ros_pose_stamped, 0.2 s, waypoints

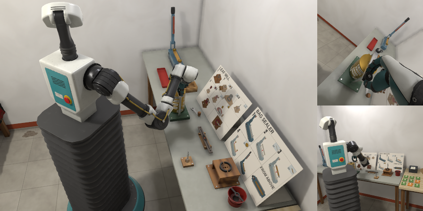R 497 -305 219, 0 -2 -100, 71 71 -1, 25, tips 16 26 125, 24 66 126, 6 66 125, -9 40 66, -21 39 59. Base. Camera -682 -882 1215, 65 40 -65, 53 -85 0
pose: {position: {x: 0.4972, y: -0.3048, z: 0.2192}, orientation: {x: 0.382, y: 0.924, z: -0.008, w: 0.002}}
gripper: {position: 0.0253}
thumb: {thumb_x: 0.0155, thumb_y: 0.0258, thumb_z: 0.1248}
index: {index_x: 0.0240, index_y: 0.0658, index_z: 0.1256}
middle: {middle_x: 0.0062, middle_y: 0.0663, middle_z: 0.1253}
ring: {ring_x: -0.0095, ring_y: 0.0398, ring_z: 0.0657}
little: {little_x: -0.0211, little_y: 0.0391, little_z: 0.0592}
base: {forward: 0.0000, left: 0.0000, turn_left: 0.000}

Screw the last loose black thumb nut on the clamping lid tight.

pose: {position: {x: 0.4990, y: -0.3044, z: 0.2185}, orientation: {x: 0.410, y: 0.912, z: -0.002, w: -0.002}}
gripper: {position: 0.0225}
thumb: {thumb_x: 0.0151, thumb_y: 0.0266, thumb_z: 0.1242}
index: {index_x: 0.0240, index_y: 0.0625, index_z: 0.1251}
middle: {middle_x: 0.0063, middle_y: 0.0651, middle_z: 0.1251}
ring: {ring_x: -0.0099, ring_y: 0.0402, ring_z: 0.0653}
little: {little_x: -0.0210, little_y: 0.0389, little_z: 0.0589}
